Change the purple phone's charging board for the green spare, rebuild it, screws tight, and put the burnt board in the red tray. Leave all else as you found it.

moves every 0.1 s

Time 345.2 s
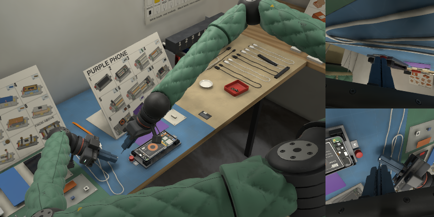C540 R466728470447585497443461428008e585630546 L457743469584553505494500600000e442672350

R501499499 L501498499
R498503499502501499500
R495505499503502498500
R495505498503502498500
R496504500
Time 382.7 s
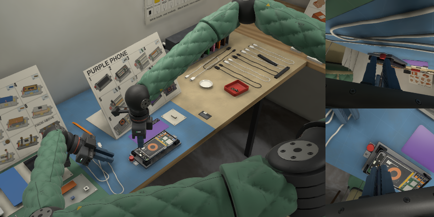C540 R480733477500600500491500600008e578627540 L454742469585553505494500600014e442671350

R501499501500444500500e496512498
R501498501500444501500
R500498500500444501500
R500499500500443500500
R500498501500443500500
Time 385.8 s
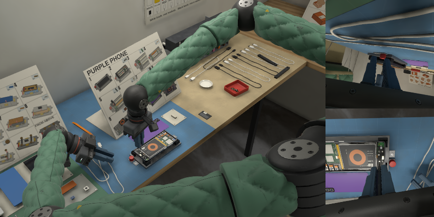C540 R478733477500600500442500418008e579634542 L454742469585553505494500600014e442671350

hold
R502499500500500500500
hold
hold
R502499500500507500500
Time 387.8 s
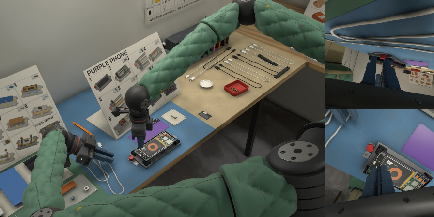C540 R480733477500600500503500600008e578627540 L454742469585553505494500600014e442672350

R501500498500556501500e492499493
R501500499500556501500
R500500499500557500500
R500500499501557500500
R500500499501557500500
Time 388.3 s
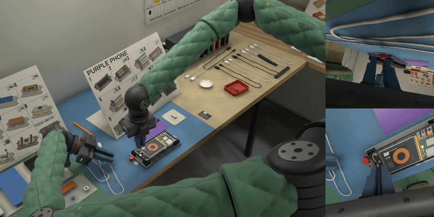C540 R479733476500600500590500543008e576623538 L454742469585553505494500600014e442671350

R500500500500557500500e492497492
R500500500500556500500
R500500500500554500500
R501500500501535500500
R501500500500515500500
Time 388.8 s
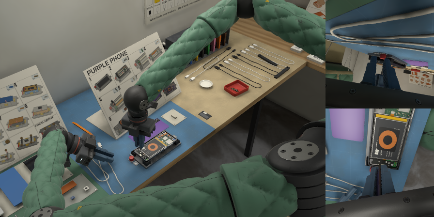C540 R479733476500600500591500458008e575619536 L454742469585553505494500600014e442671350

hold
hold
R502498500
R502497500501496501500
R502497500501476500500
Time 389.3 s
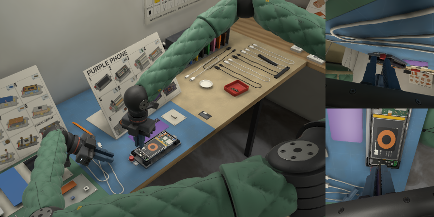C540 R479733476500600500589500454008e575618536 L454742469585553505494500600014e442671350

R502497499500455500500
R503498499500444500500
R503498500500444500500
R503498500500444500500e499513501
R503499500500444500500
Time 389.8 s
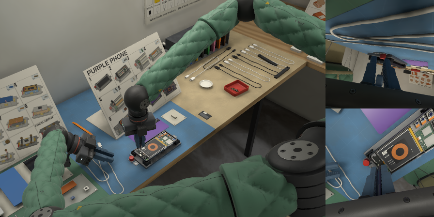C540 R479733476500600500591500542008e576623538 L454742469584553505494500600014e442671350

R502498501500444501500
R502498501500443500500
R502498501500443500500
R502499500500443500500e498513500
R502499501500444500500
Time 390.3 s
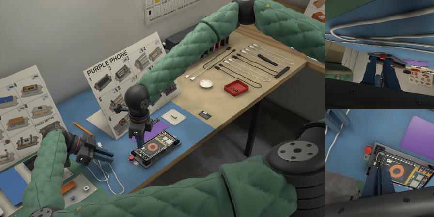C540 R480733477500600500511500599008e578627540 L454742469585553505494500600014e442671350

R501498501500444500500
R501498501500444500500
R500498501500444501500e498510499
R501499501500444500500
R501499501500443500500
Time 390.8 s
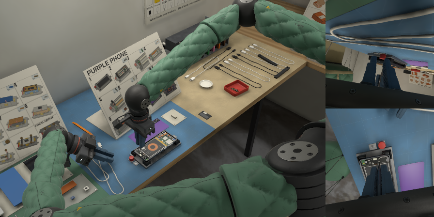C540 R479733477500600500429500571008e579630541 L454742469585553505494500600014e442672350

R500498500500443500500
R500498500500444500500
R500498500500444500500e494510496
R500498500500443500500
R500498499500443500500
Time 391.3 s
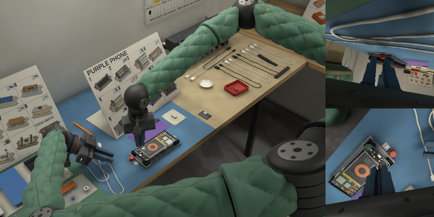C540 R479733478500600500406500467008e579632542 L454742469585553505494500600014e442671350

R501499499500444500500
R501499499500447500500
R501499500500467500500
R501498500500486500500
hold
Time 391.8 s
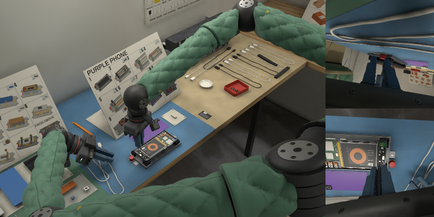C540 R478733478500600500450500414008e579635542 L454742469585553505494500600014e442671350

R501498499
Re494503495
hold
hold
hold
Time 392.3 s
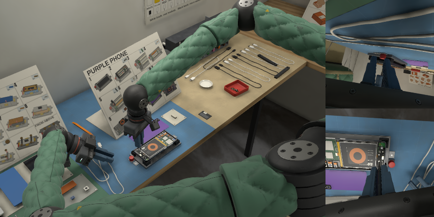C540 R478733477500600500450500414008e579634542 L454742469585553505494500600014e442671350

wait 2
R502499500
R502500500500501500500
R501500500500508500500
R501500500500516501500
R502500500500526501500
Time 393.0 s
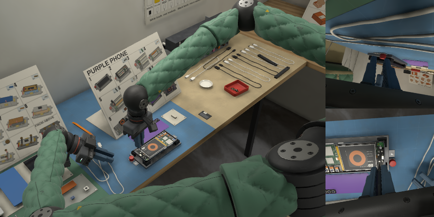C540 R478733477500600500437500422008e579634542 L454742469585553505494500600014e442671350

R502499500500534500500
R502499500500538500500
R502499500500539500500
R502499500500539501500e495503496
R502499500500536501500
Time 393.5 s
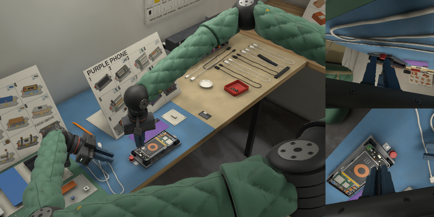C540 R479733478500600500402500480008e579633542 L454742469585553505494500600014e442671350

R502499499500523501500
hold
hold
hold
R501500499499507500500
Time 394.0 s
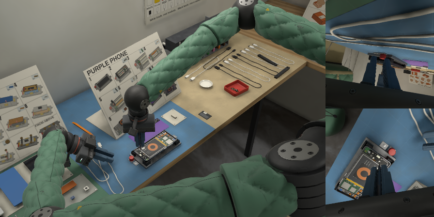C540 R479733478500600501400500495008e579632542 L454742469585553505494500600014e442671350

R502502499499517500500
R502502499500533500500
R502502499500546501500e494503495
R502502499500553500500
R502502498499554501500
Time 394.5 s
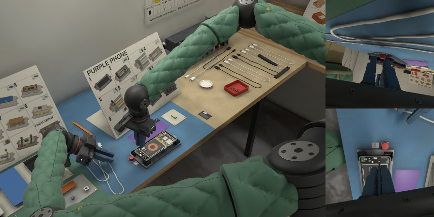C540 R479733478501600500421500561008e579631541 L454742469585553505494500600014e442672350

R502502498500555501500
R502502498500556501500e494502495
R502502498500555501500
R501502498500555501500
R501502498500554501500e493502494
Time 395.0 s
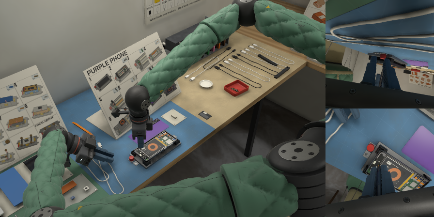C540 R480733477500600500509499600008e578628541 L454742469585553505494500600014e442671350

R501502498500554501500
R500502498500554501500
R500502498500555501500
R500502499500555501500e492501493
R500502499500556501500
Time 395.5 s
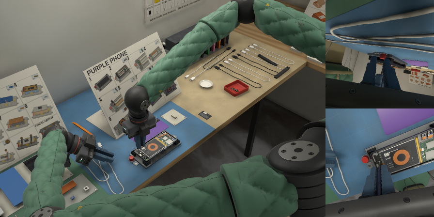C540 R479733476500600500587500549008e577625539 L454742469585553505494500600014e442671350

R500502499500556501500
R500502500500556501500e493499493
R500502500499556500500
R500502500499553500500
R501502500500533500500
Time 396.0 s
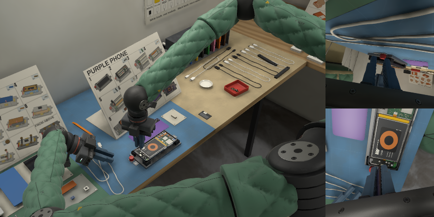C540 R479733476500600500590500457008e575621537 L454742469585553505494500600014e442672350

hold
R501502500500502500500
hold
R502501499 L500496499500500500510
R502498499 L497483499
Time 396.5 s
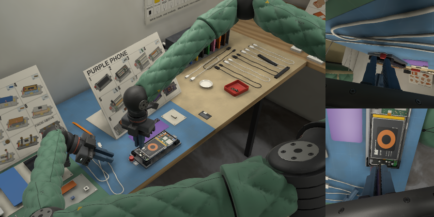C540 R479733476501600500588499453008e575620536 L454741469585553505494500600014e442671350

R502492499 L494469499
R502481500 L497460499501503502500e497486504
R503470501 L503462499503506505500e496484507
R509465506 L506473498505511509500
R516463513 L506485497507515513500
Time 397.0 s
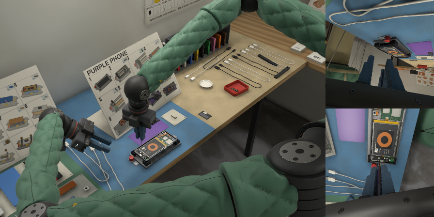C540 R481722478500600500588500453008e578614538 L453726468580560499505494600024e440664348

R523461522 L507490498509518515500
R528460526500500500500 L508491499509518514500
R531459528 L509491499508518514500
R531459530 L509491498508517515500
R531464533 L510491498509517515500
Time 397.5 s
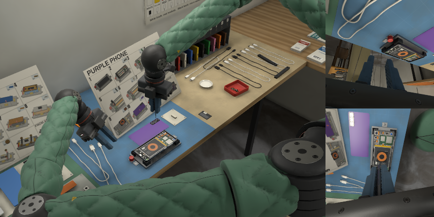C540 R495702492500600500588500453008e597601548 L457722467559580488538485591024e440659349

R529470534500499501500 L509491499509517514500
R522478531499491506500e537497519 L510491500509518515500
R513487523498482511500e534509520 L510490501509518515500
R508492518498478514500 L509490501508518514500
R507494517497477515500 L509491502508517514500e499493506
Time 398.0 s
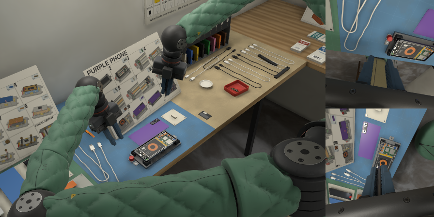C540 R503693505485599496596514476008e619599559 L461718468532594487569486571024e439655348

R507495518497476516500 L509491503509517515500e499493506
R507495518497476516500 L509490504509518515500e499494505
R507498517497477516500 L509491505509518515500e499496505
R506497518497477516500 L509489507509517514500
R507499519497476516500 L512488510511518511500
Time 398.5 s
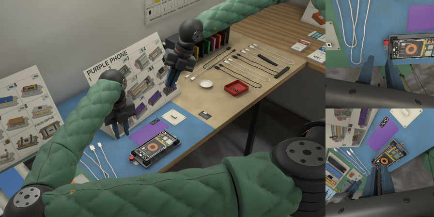C540 R506692515463591479590540515008e640613569 L465713471505600498589497545024e439651348

R507498519497476516500 L516485514512519506500
R507499518497476516500 L521482520514520502500
R507499518497476516500 L524481525515521499500
R508499517497476516500 L525481530516521498500
R508499517497477515500 L524481532516522498500e499504513
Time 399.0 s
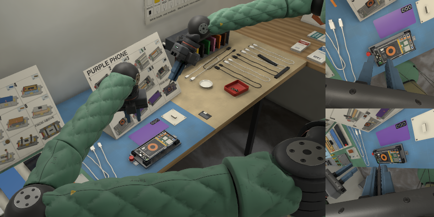C540 R509692524453577457563563546008e657635574 L476705483507597522599491508024e439651348

R507499514497481512500 L523482533516521498500e499504515
R506499510498486509500 L524481533516521497500e499506516
R504499505499492505500 L525481532516521497500e499508517
L524480531516521497500
L525480532516521497500
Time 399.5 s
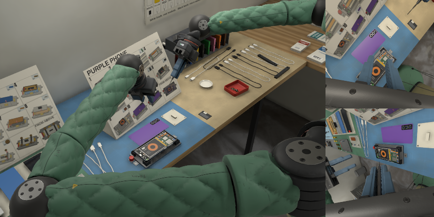C540 R511692528454571447547570553008e662646574 L488696500524587542594490467024e438653355

L525481531516521498500
L524482529516521498500
R502498499500500501500 L523483527515521498500
L521486525512516498500
L520490523508510498500e502510527
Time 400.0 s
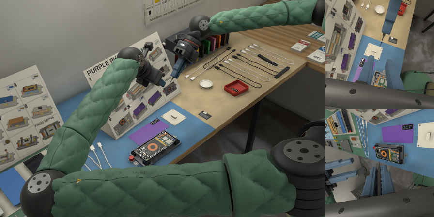C540 R511692528453571447546571554008e662646574 L498688513542575551578498438024e439659365

R501499500 L520494522504505499500e502506529
L518497520502502500500e503506530
L513499513e502504521
Le501502510
hold
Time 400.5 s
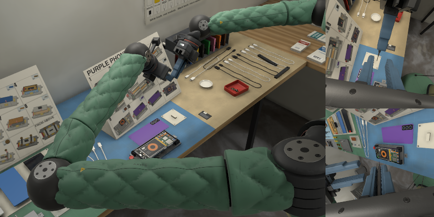C540 R511692528453571447546571553008e662646574 L505688521545573552575500434024e440660374

hold
R501498499
hold
L501499499
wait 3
L505505505
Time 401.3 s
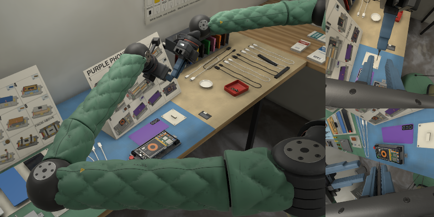C540 R511692528453571447546571553008e662646574 L504688521545573552575500434024e440660373

L508512511
L509514512
L507511510
L508510508
L508509506
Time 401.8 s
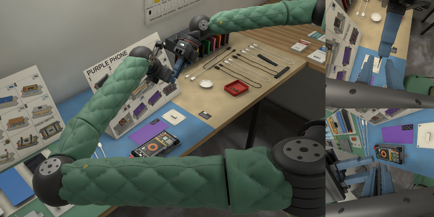C540 R511692528453571447546571553008e662646574 L508694526545573551575500434024e441663379

L505505503
L503501501
hold
L501498499500500500476
hold
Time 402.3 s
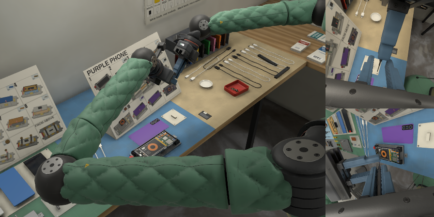C540 R511692528453571447546571553008e662646574 L509696527545573552575500434021e441664380

hold
hold
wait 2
R501499499500500500513
hold
hold
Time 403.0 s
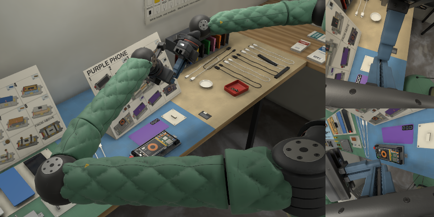C540 R511692528453571447546571553020e662646574 L509696527545573551575500434003e441664380

hold
hold
hold
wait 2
R505493503
R511483510
